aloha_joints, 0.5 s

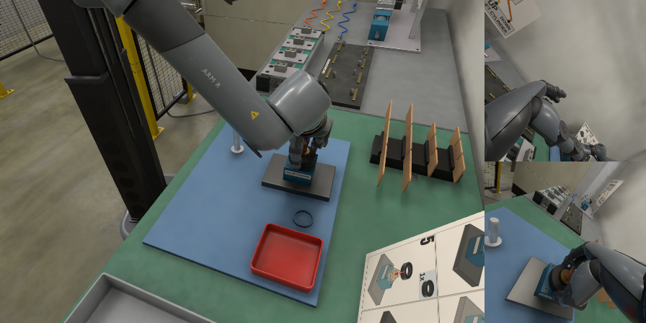R joints 76 84 -125 84 -3 38 63, 515 -376 946, 2 0 -100, 42 91 0, 48, tips 17 13 123, 26 79 124, 6 77 124, -14 43 57. L joints -29 63 -12 120 4 38 137, 425 213 1154, 4 -99 16, -100 -4 0, 96, tips 17 13 122, 29 -106 124, 6 -107 125, -18 -107 121. Torso joints 783. Base. Camera 444 -858 1379, -9 72 -69, 99 10 -3
[-0.504, 1.106, -0.202, 2.092, 0.069, 0.657, 2.392, 1.00, 0.017, 0.013, 0.122, 0.029, -0.106, 0.124, 0.006, -0.107, 0.125, -0.018, -0.107, 0.121, 1.320, 1.459, -2.189, 1.467, -0.047, 0.663, 1.100, 0.50, 0.017, 0.013, 0.123, 0.026, 0.079, 0.124, 0.006, 0.077, 0.124, -0.014, 0.043, 0.057, 0.783, 0.000, 0.000, 0.000]

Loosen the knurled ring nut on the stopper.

[-0.507, 1.106, -0.202, 2.097, 0.070, 0.655, 2.388, 1.00, 0.017, 0.013, 0.122, 0.029, -0.106, 0.124, 0.006, -0.107, 0.125, -0.018, -0.107, 0.121, 1.301, 1.102, -2.147, 0.927, -0.413, 1.407, 0.521, 0.35, 0.021, 0.043, 0.116, 0.025, 0.062, 0.121, 0.006, 0.062, 0.120, -0.013, 0.043, 0.056, 0.783, 0.000, 0.000, 0.000]
